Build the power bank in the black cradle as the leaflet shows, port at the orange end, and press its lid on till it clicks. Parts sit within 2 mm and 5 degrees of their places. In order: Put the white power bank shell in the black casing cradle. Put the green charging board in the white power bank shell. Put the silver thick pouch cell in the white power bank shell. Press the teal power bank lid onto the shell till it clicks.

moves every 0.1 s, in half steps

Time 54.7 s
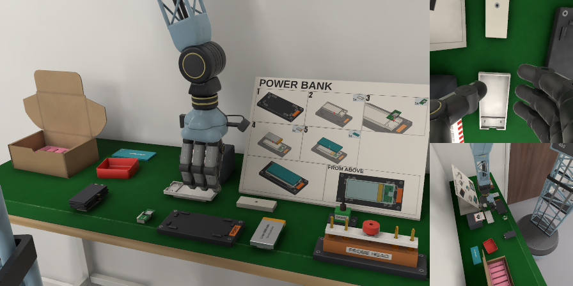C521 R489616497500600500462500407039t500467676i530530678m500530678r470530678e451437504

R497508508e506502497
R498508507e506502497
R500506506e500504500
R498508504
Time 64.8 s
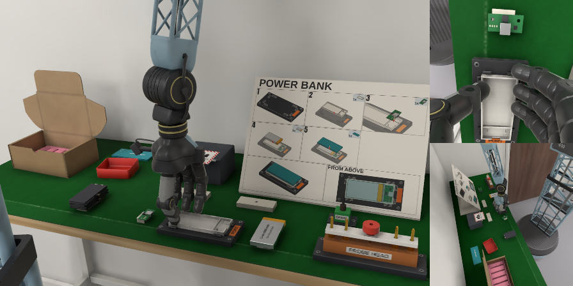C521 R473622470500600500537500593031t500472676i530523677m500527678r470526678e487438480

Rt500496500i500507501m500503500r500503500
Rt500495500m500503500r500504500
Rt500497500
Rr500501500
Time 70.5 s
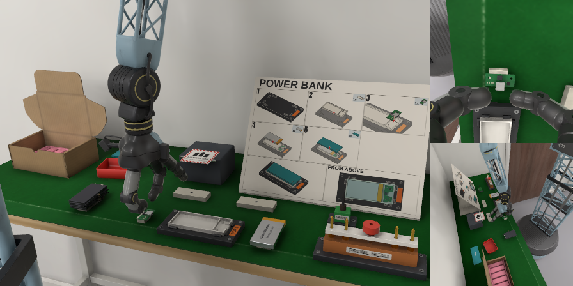C521 R454622479500600500538500593022t500475658i530625657m500521660r470625656e472439492

R500502500
hold
R500502500
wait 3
R500502500
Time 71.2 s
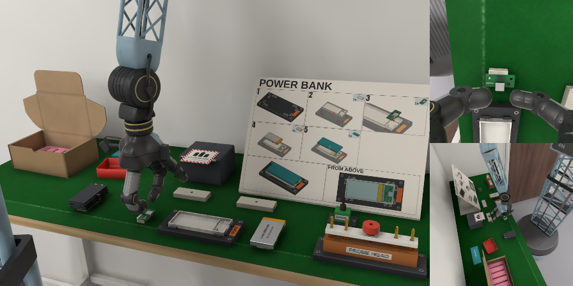C521 R454623479500600500538500593022t500476658i530625657m500521660r470625656e472440492

R500508500
R501514499
R501518499
R501518499
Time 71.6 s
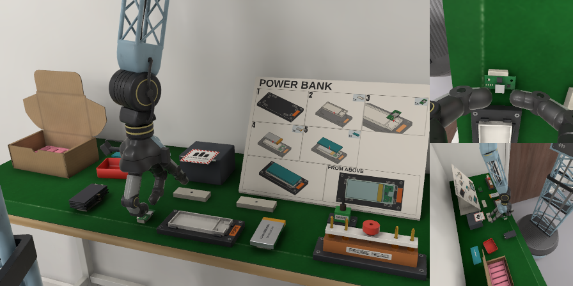C521 R455625479500600500538500593022t500476658i530625657m500521660r470625656e472442492

R500516500
R500512500
R500508500
hold
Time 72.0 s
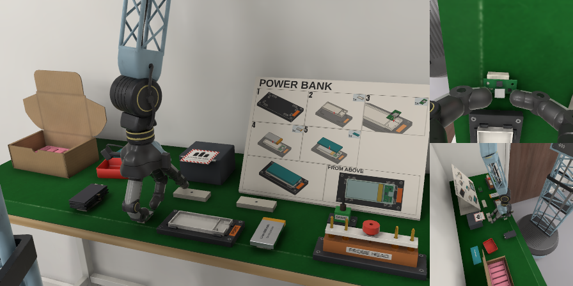C521 R454628479500600500538500593022t500476658i530625657m500521660r470625656e472445492

hold
R500500500t500501500m500499500
Rt500505500m500496500
hold
Rt500505500m500496501
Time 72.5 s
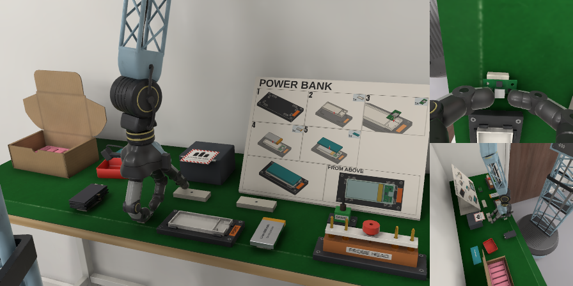C521 R455628479500600500538500593015t500480658i530625657m500518660r470625656e472445492

Rt500504500m500495500
Rt500503500m500495500
Rt500504500m500495500
Rt500504500m500495500
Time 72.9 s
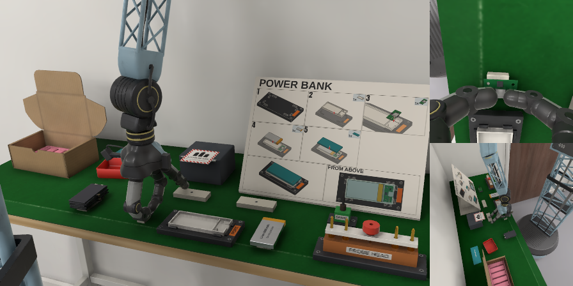C521 R455628479500600500538500593006t500483658i530625657m500513660r470625656e472445492

Rt500504500m500495500
Rt500500498i500498501m500498498r500498502
Rt500500498i500495504r500496504
Ri500494505m500498498r500495504
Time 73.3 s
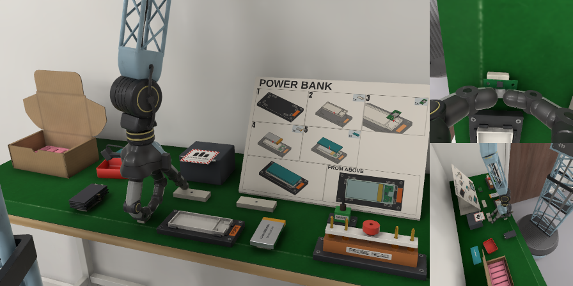C521 R455628479500600500538500593006t500483658i530621659m500512660r470623659e472445492

hold
Ri500495504r500497502
Rt500502499i500496503r500495504
hold
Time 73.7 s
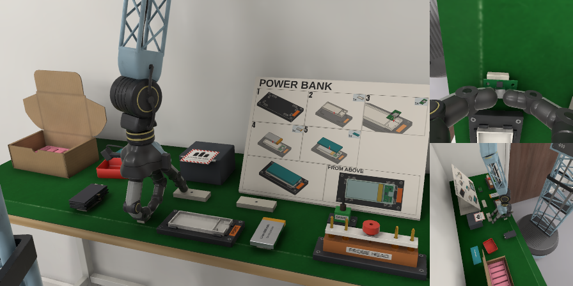C521 R455628479500600500538500593006t500483658i530616664m500512660r470618663e472445492

hold
R500488500
R504476499
R522462491
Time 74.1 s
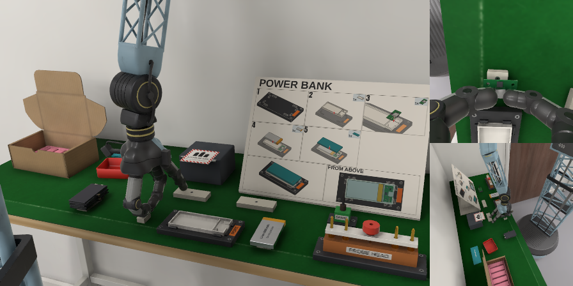C521 R455625479500600500538500593006t500483658i530615664m500512660r470615665e472443492

R545458478
R577466466
R602480455
R616494450
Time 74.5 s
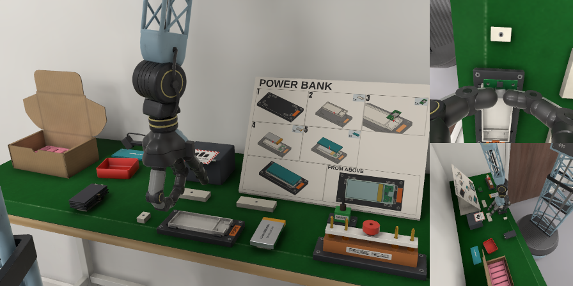C521 R471619471500600500538500593006t500483658i530615664m500512660r470615665e483435484

R616498450
R606502453
R590504460
R571510468
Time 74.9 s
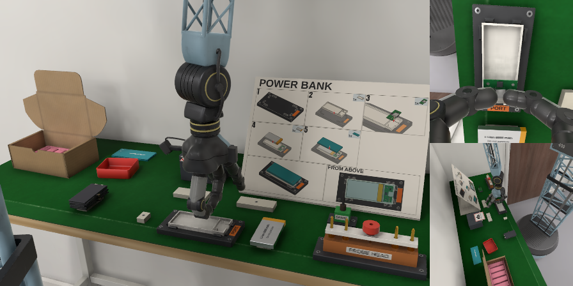C521 R492620462500600500538500593006t500483658i530615664m500512660r470615665e497435469

R554516476
R532520488
R514518495500502497500
R503512500
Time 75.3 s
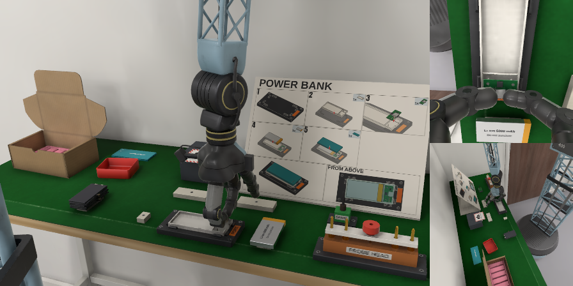C521 R498623460500600500539500592006t500483658i530615664m500512660r470615665e502438463

hold
hold
hold
hold
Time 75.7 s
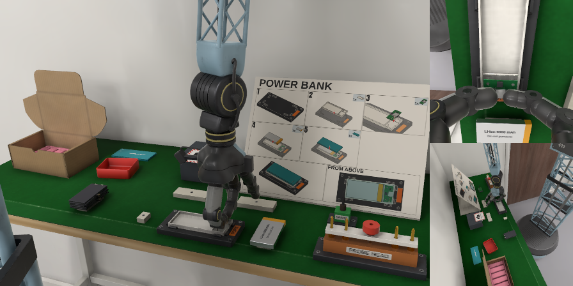C521 R498624460500600500539500592006t500483658i530615664m500512660r470615665e501439464

R497502500
R497506500
R499510499
R500510500
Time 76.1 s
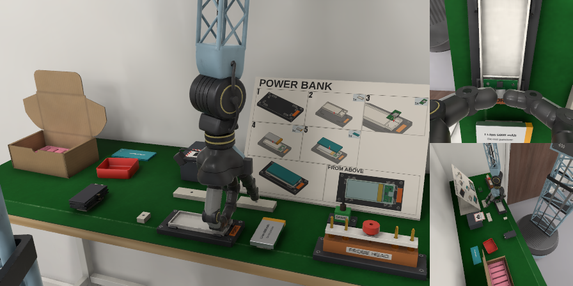C521 R497625460500600500539500592006t500483658i530615664m500512660r470615665e501440464

R500510500
R501510501
R500508500
R500506500
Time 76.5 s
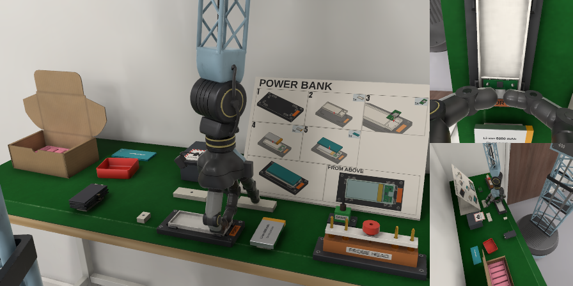C521 R498627460501600500539500592006t500483658i530615664m500513660r470615665e501442464

R500500500
hold
hold
hold
hold
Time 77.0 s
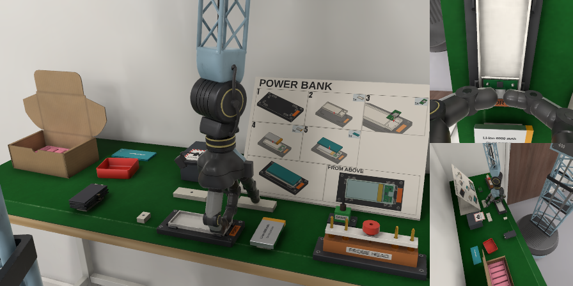C521 R498627460501600500539500592006t500483658i530615664m500513660r470615665e501442464

hold
R499500499
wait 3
Rt500501500
Rt500500501m500499500
Rt500499500m500501500
hold
Rt500498500m500502500
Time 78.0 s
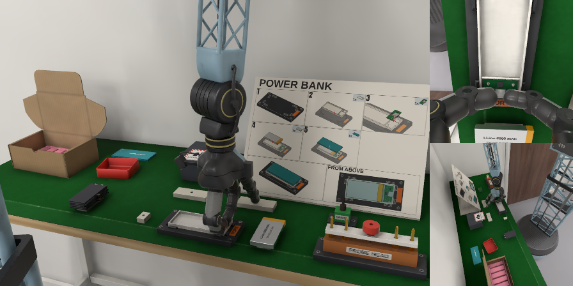C521 R498627460501600500539500592008t500482658i530615664m500513660r470615665e501441464

Rt500497500m500502500
Rt500495500m500504500
Rt500495500
Rt500495500
hold
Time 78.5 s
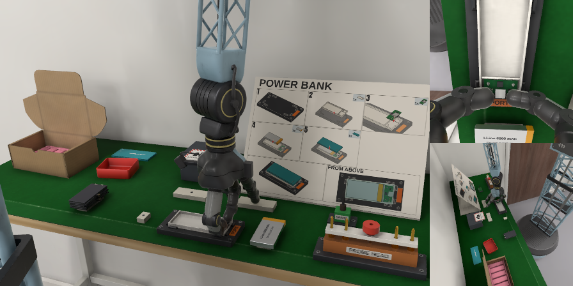C521 R498627460501600500539500592016t500478657i530615664m500517660r470615665e501442464

hold
Rt500501500
R499494501t500503500
R499484501
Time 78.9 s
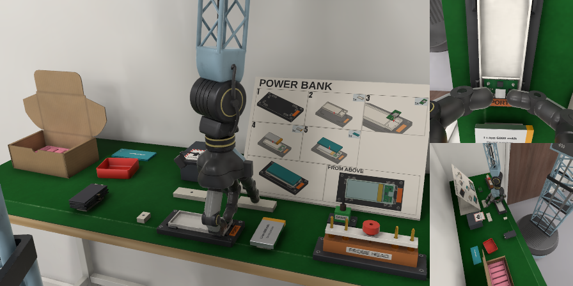C521 R497626460501600500539500592016t500478657i530615664m500517660r470615665e501441464

R503472500i500503498m500501500r500503498
R509460498i500506496r500506495
R516458494i500507495m500501500r500507494
R522466491499498501500i500505496r500506495
